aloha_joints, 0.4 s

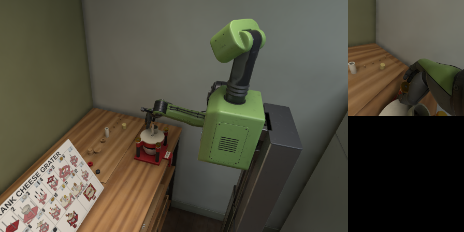R joints -3 37 115 -91 89, 449 -408 1000, 26 4 -97, 25 -97 3, 41, tips 14 19 124, 23 75 125, 7 74 125, -10 40 65. Torso joints 853. Base. Camera 125 710 1849, 13 -82 -56, -97 -21 9
[-0.054, 0.644, 2.004, -1.595, 1.556, 0.43, 0.014, 0.019, 0.124, 0.023, 0.075, 0.125, 0.007, 0.074, 0.125, -0.010, 0.040, 0.065, 0.853, 0.000, 0.000, 0.000]

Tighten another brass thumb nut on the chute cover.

[-0.007, 0.624, 1.975, -1.642, 1.406, 0.33, 0.015, 0.028, 0.124, 0.023, 0.072, 0.125, 0.006, 0.070, 0.124, -0.010, 0.040, 0.065, 0.853, 0.000, 0.000, 0.000]
